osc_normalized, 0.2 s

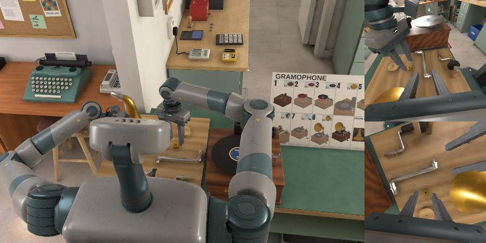R 644 24 903, 0 0 -100, 45 89 0, 45. L 564 120 945, -2 -77 -64, -100 2 0, 42. Base. Camera -389 -190 1940, 74 13 -66, 12 -99 -6

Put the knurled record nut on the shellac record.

[-0.003, 0.008, -0.066, 0.000, 0.000, 0.000, 0.30, 0.000, 0.000, 0.000, 0.000, 0.000, 0.000, 0.34, 0.000, 0.000, 0.000]
